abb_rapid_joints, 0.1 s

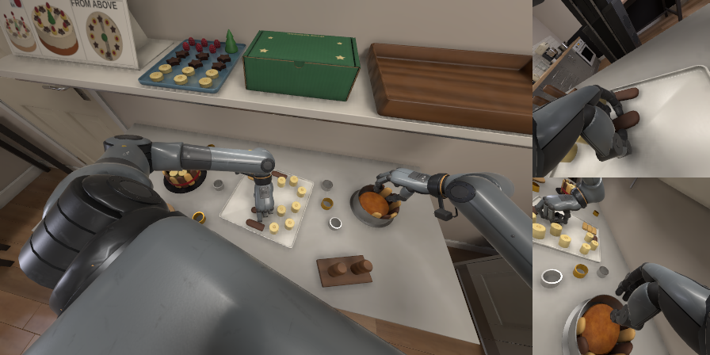R joints 32 61 -40 109 83 -51 -27, 561 -162 139, 6 7 -100, 42 90 9, 27, tips 17 25 124, 26 69 125, 6 68 125, -13 40 66. L joints 26 62 -56 113 95 -77 -97, 348 194 3, 0 0 -100, 78 63 0, 12, tips 18 -26 107, 26 -65 109, 6 -43 71, -13 -40 63. Torso joints 737. Base. Head 30 56. Camera 112 36 660, 48 28 -83, 50 -87 0
T_ROB_R: MoveAbsJ [31.7,61.2,-40.2,108.8,82.8,-51.3,-26.7], vmax, fine, tool0;
T_ROB_R: g_MoveTo 26.9;
T_ROB_R: Set_thumb [16.7,25.2,123.8];
T_ROB_R: Set_index [25.5,68.9,124.9];
T_ROB_R: Set_middle [5.6,68.4,124.9];
T_ROB_R: Set_ring [-13.1,40.3,66.5];
T_ROB_L: MoveAbsJ [26.5,62.3,-56.2,113.0,94.7,-76.9,-97.0], vmax, fine, tool0;
T_ROB_L: g_MoveTo 11.8;
T_ROB_L: Set_thumb [17.5,-25.9,107.2];
T_ROB_L: Set_index [25.6,-65.0,108.6];
T_ROB_L: Set_middle [5.6,-43.5,71.3];
T_ROB_L: Set_ring [-13.2,-40.3,63.5];
Set_torso [737.2];
Set_base [0.0,0.0,0.0];
Set_head [30.1,55.9];

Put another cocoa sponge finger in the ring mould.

T_ROB_R: MoveAbsJ [29.0,58.6,-39.6,115.5,71.8,-45.7,-2.3], vmax, fine, tool0;
T_ROB_R: g_MoveTo 27.0;
T_ROB_R: Set_thumb [16.8,24.6,123.8];
T_ROB_R: Set_index [25.8,68.9,124.9];
T_ROB_R: Set_ring [-13.2,40.3,66.2];
T_ROB_L: MoveAbsJ [26.5,62.5,-56.1,113.3,94.8,-77.0,-96.9], vmax, fine, tool0;
T_ROB_L: g_MoveTo 9.6;
T_ROB_L: Set_thumb [18.1,-27.1,106.7];
T_ROB_L: Set_index [25.6,-62.9,108.1];
T_ROB_L: Set_middle [5.6,-43.5,70.1];
T_ROB_L: Set_ring [-13.1,-40.3,63.5];
